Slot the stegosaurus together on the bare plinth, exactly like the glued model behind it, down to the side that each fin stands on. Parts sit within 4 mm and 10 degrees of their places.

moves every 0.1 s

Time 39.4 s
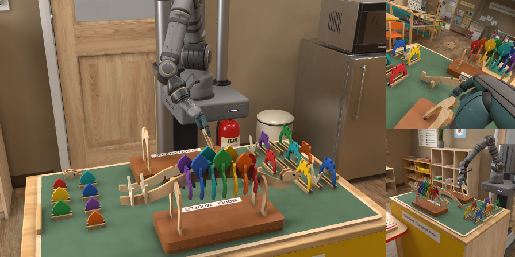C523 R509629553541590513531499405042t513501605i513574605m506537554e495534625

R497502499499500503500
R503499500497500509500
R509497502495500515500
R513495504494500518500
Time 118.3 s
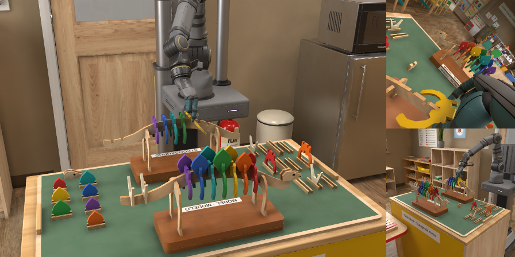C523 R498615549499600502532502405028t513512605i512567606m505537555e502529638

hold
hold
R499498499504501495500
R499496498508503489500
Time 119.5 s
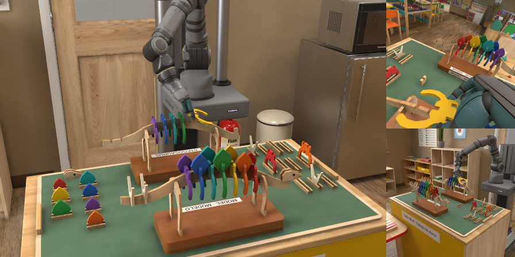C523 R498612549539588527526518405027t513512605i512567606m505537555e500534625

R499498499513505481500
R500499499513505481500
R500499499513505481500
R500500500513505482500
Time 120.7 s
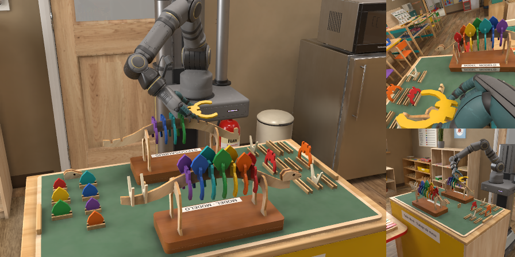C523 R500612550571556542526534410027t513512605i512567606m505537555e494542613

R501496500494497513500
R502495500491496519500
R502495500489495521500
R502495500489495522500
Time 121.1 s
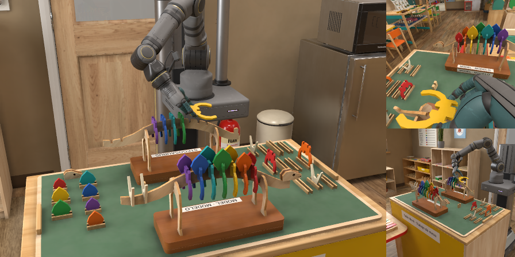C523 R500611549557573538524530408027t513512605i512567606m505537555e497538617

R502496501489495523500
R502496501489495523500
R502496501489495523500
R502496500489495523500
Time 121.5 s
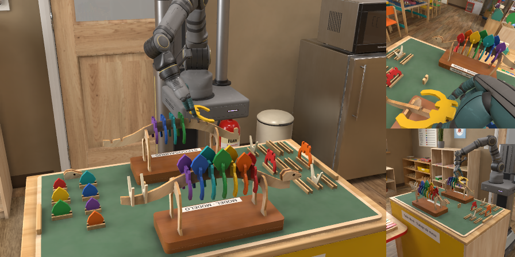C523 R500610550535588531522524405027t513512605i512567606m505537555e501534626

R502497500489495522500
R502497500489495522500
R502498501489495522500
R502498501488495523500
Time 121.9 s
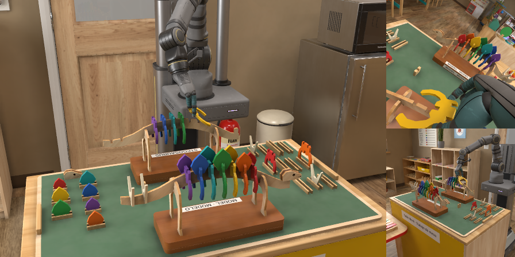C523 R499610550511597520522518404027t513512605i512567606m505537555e503531634

R502498501489495523500
R502498500489495523500
R502499500489495522500
R502499500489495522500
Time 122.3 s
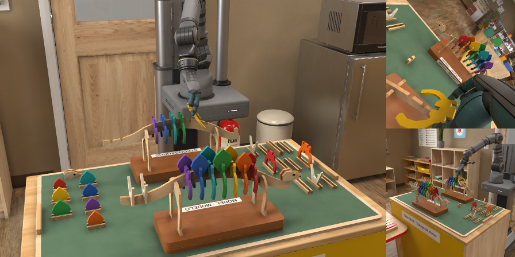C523 R499610550485599508523511403027t513512605i512567606m505537555e503529641

R502499501489495522500
R502500500489494523500
R502500500489494523500
R502501500489494523500
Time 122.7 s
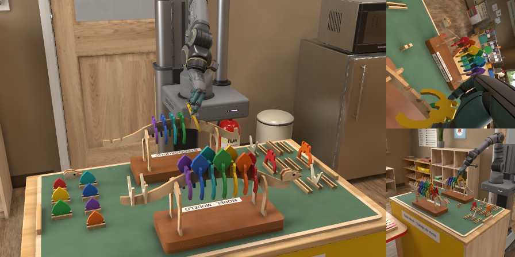C523 R499610550462592495527506404027t513512605i512567606m505537555e503528646

R502502500489495522500
R502503500489495521500
R501503499490496519500
R501502499492497513500
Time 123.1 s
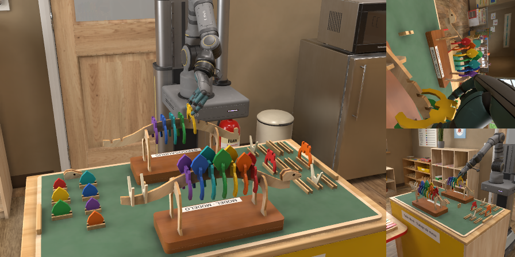C523 R499611550443580483531502405027t513512605i512567606m505537555e503528647

hold
R500500499498499503500
hold
hold
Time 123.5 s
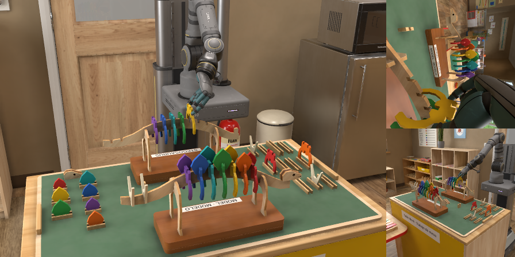C523 R499611549440577480532500405027t513512605i512567606m505537555e504528646

hold
R499502499499500503500
R500505499498499506500
R500508499499499506500
R500509499
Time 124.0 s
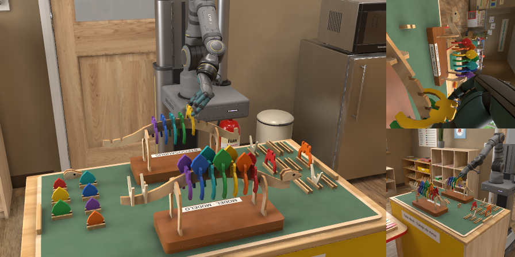C523 R499611549437575479532500405027t513512605i512567606m505537555e504528645

R500508500500500502500
R500507500
hold
hold
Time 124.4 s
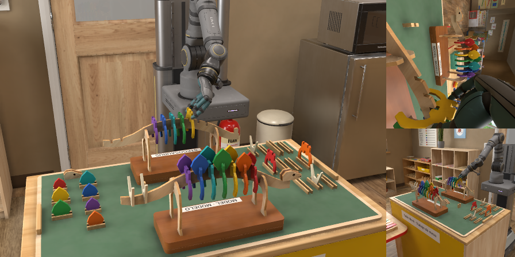C523 R499614549435573478533501405027t513512605i512567606m505537555e505529643

hold
hold
hold
R499501499499500500500
R499503499
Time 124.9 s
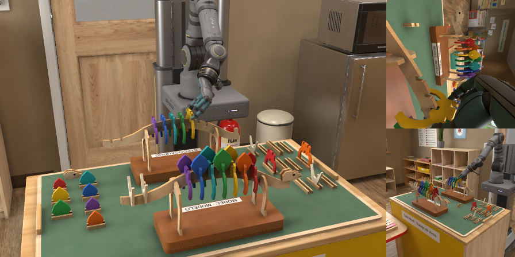C523 R499614549435573478533500405027t513512605i512567606m505537555e505529643

R499504499
R500505500
R500505500
R500505500
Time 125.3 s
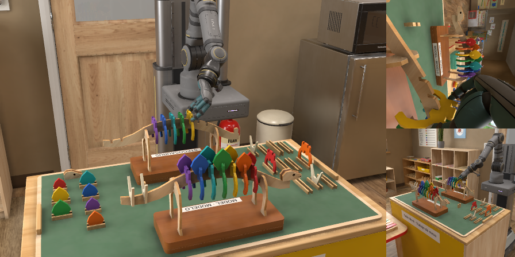C523 R499616549435573478532500405027t513512605i512567606m505537555e506529642

R500505499
R500505499
R500504499
R499503500
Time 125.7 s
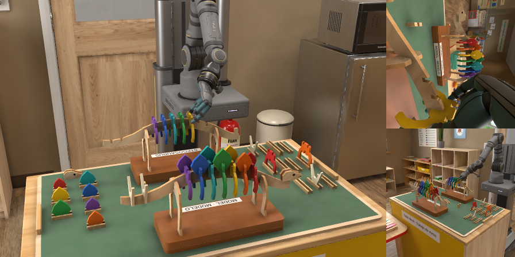C523 R499617549435573478532500405027t513512605i512567606m505537555e506529641

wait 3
R500500499
hold
Rt500503500i500497500
R500500499500500499500t501500500i500499500
Rt500499500i500501500
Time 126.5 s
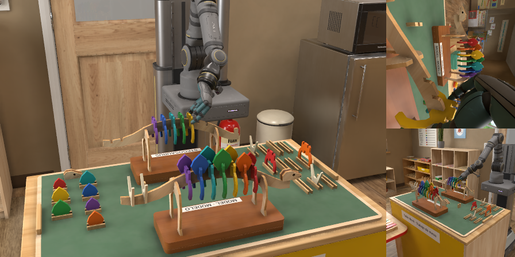C523 R499618549435573478533500405028t513512605i512567606m505537555e506529641

R500499500500500500500t500498500i500502500
Rt500498500i500503500
Rt500497500i500503500
R500497499t500495500i500504500m500499503
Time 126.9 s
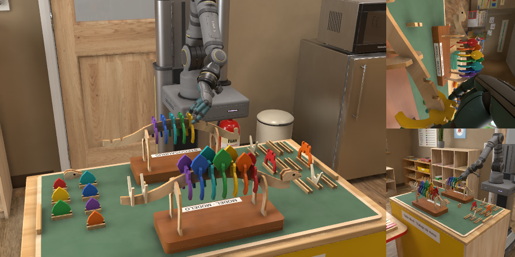C523 R499617549435573478533500405032t513509605i512570606m505537555e506529641

R499491499m500499504
R499484499m500500505
R499478500t500499500m500500504
R504477500
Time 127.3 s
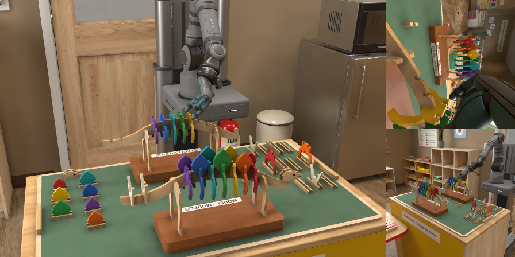C523 R499613549435573478533500405037t513505605i512573606m505537561e505529644

R512480500501500499500
R526486501501500497500m500500501
R542493501502500494500
R557498502503500490500
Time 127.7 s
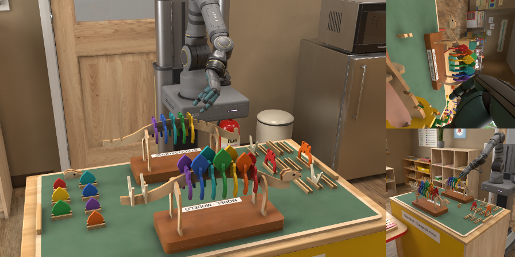C523 R507608550438575479532500405037t513505605i512573606m505536562e504528646

R565504503505500487500
R569508503506500484500
R571510503506500482500
R571513503506500481500
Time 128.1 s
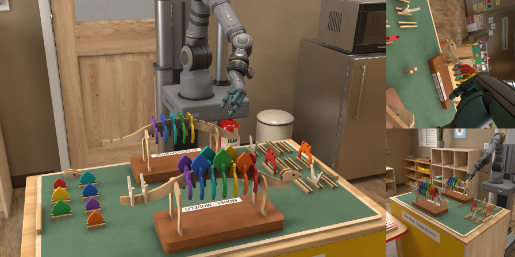C523 R527610551449584483532500405037t513505605i512573606m505536562e508529643

R570514503506500480500
R569516503507500479500
R568518503507500479500
R568520503507500479500
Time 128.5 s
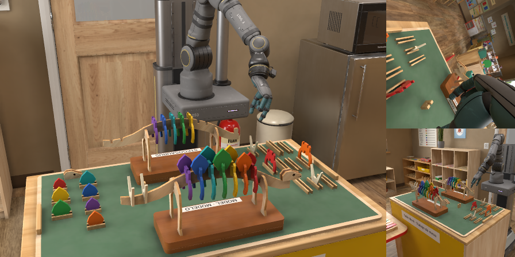C523 R552616553471595491532500405037t513505605i512573606m505536562e514531637

R567522503506500480500
R567525503506500481500
R566527503505500483500
R564530502505500485500
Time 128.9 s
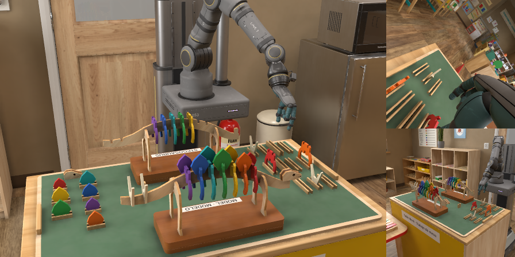C523 R574625554491600497532500405037t513505605i512573606m505536562e521535629

R561534503504500488500
R551535502502500491500
R536533502501500495500
R522525501
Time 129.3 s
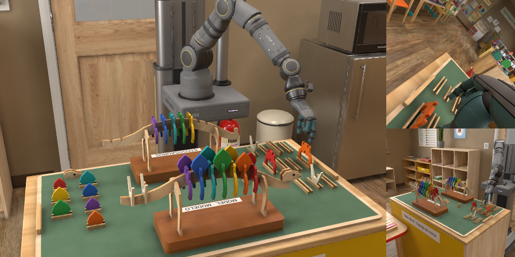C523 R591635555500600500531500405037t513505605i512573606m505536562e532542623

hold
hold
hold
hold
R499500500
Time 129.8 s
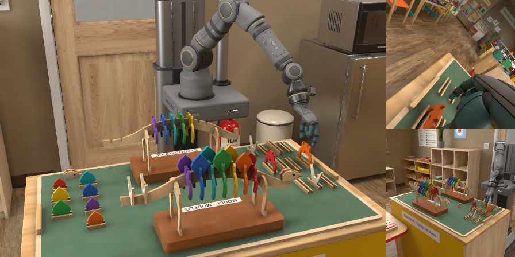C523 R592638556500600500532500405037t513505605i512573606m505536562e534545622

hold
R499503500
R499510500
R499515500t500504500i501497500
R499517500
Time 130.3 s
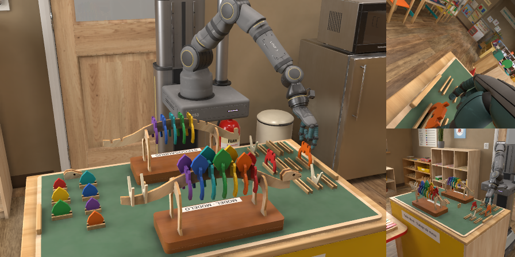C523 R592641556500600500532500405035t513507605i513571606m505536562e536546622

R499513499i500497500
Rt500503500i500496500
Rt500503500i500496500
Rt500504500i500496500
Ri500495500
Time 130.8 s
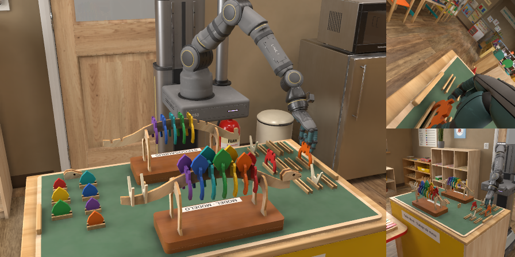C523 R592644556500600500532500405029t513511605i513567606m505536562e538547622

Rt500501500i500497500
Rt500505499i501495499m500500498
Rm500500497
R499500500t500507499i500494499
Rm500500497
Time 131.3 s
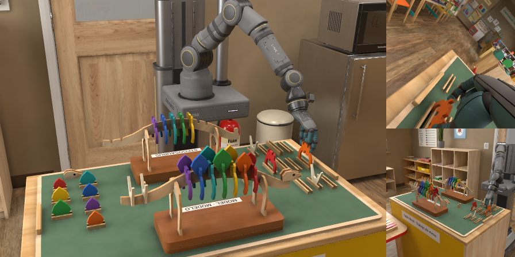C523 R592644556500600500532500405028t513511604i513566605m505537560e538547622

Rt500506500
R499499500m500500497
hold
hold
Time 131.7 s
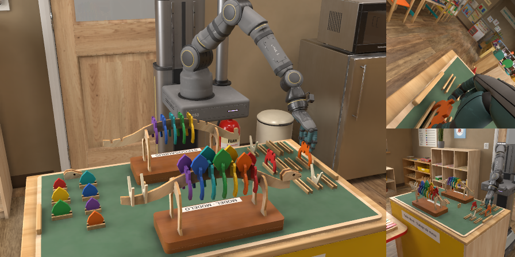C523 R592644556500600500532500405028t513511605i512566605m505537557e538547622

R499493500
R498485499
R492477499
R483470499500500500500
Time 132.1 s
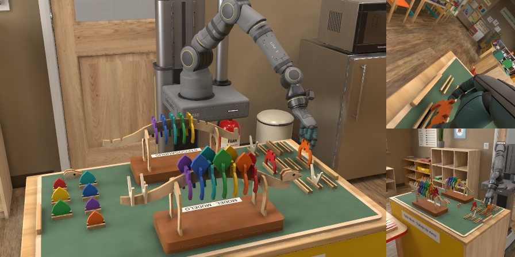C523 R592640556500600500532500405028t513511605i512566605m505537556e535545622

R470463499
R458457498
R449454497
R443454497
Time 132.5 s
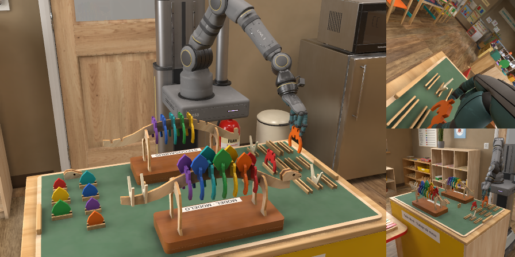C523 R581628555501600500532500405028t513511605i512566605m505537556e524537626

R440456497
R437458497
R436461497
R434464497
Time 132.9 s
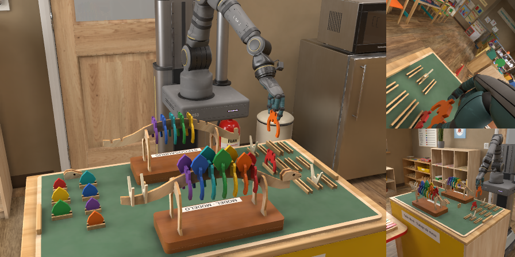C523 R564616554501600500532500405028t513511605i512566605m505537556e511531635

R433468497
R432471497
R430476497
R428481497
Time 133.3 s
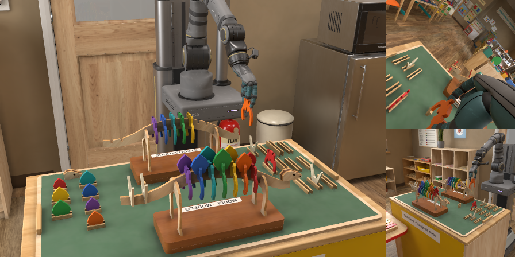C523 R540605553500600500531500405028t513511605i512566605m505537556e505528645

R427490496
R427498496
R431511496
R438522497
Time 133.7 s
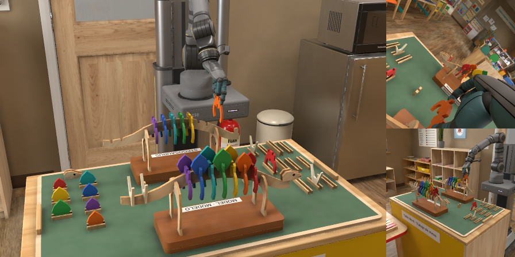C523 R517603551501600500532500405028t513511605i512566605m505537556e503528648

R454529498
R469529499
R484520499
hold
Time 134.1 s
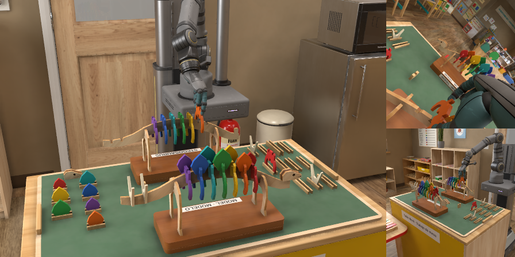C523 R505611551501600500532500405028t513511605i512566605m505537556e502529644

hold
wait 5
R501500499
hold
hold
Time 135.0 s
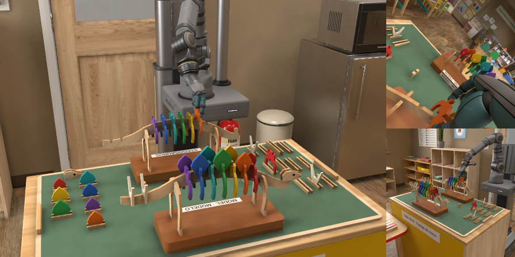C523 R504613551500600500532500405028t513511605i512566605m505537556e502529643

hold
R500503500501500500500
R500505500
R500508500
R500509500
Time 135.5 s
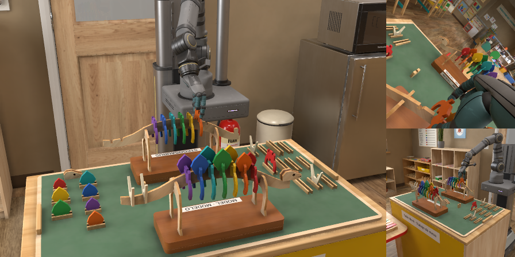C523 R504614551500600501532501405028t513511605i512566605m505537556e502529642

R500510500
R500510500
R501509500t499506500i501494500
R501507500
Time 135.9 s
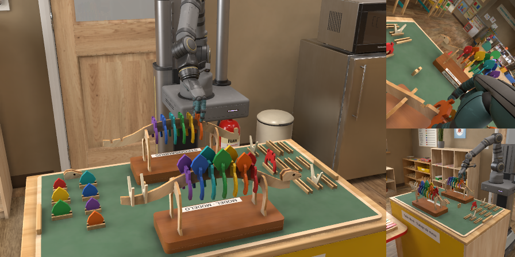C523 R504617551500600501532501405028t513511605i512566605m505537556e502529641

hold
R500502500
hold
hold
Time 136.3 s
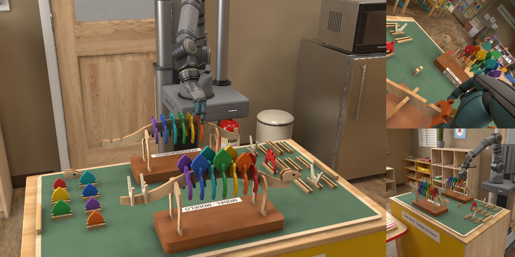C523 R505618551500600501532501405028t512511605i513566606m505537556e502529640

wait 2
R500500499t501504499i500496499
Rt500502500i500499500
Rt500499500i500501500
Rt500499500i500501500
Rt500498500i500502500
R500499499t500497500i500502500
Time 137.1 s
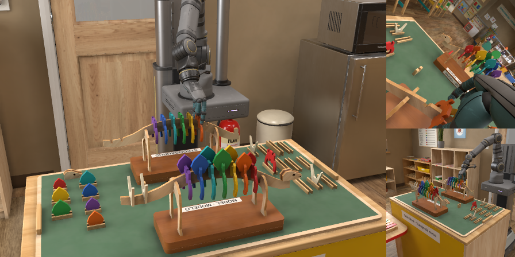C523 R505618551500600501532501405030t512509605i513568605m505537556e502529640

R499495500t500495500i500506500m500500501
R499489500t500497500m500500503
R499483500t501498500m500500505
R501480499i500501500
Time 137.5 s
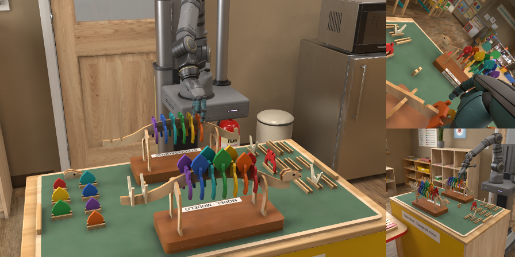C523 R504615551500600501532501405037t512506605i513573605m505536559e502529641

R507480498m500500503
R516481497
R532486496
R547492495
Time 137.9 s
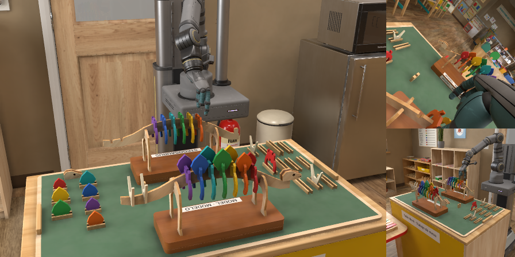C523 R509610551500600501532501405037t513505605i513573605m505536562e502528644

R559500493
R565506493
R568512493
R568517493
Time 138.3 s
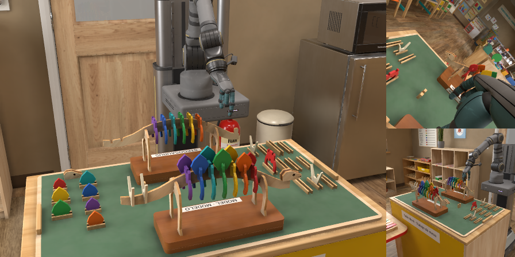C523 R528611549500600501532501405037t513505605i513573605m505536562e505529641

R567522493
R564528493
R560535493499500499500
R554542494
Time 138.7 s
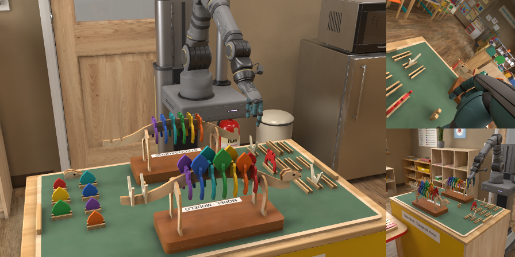C523 R546617547500600501532501405037t513505605i513573605m505536562e511532632

R545549495
R534552497499500500500
R521547498
R511537499
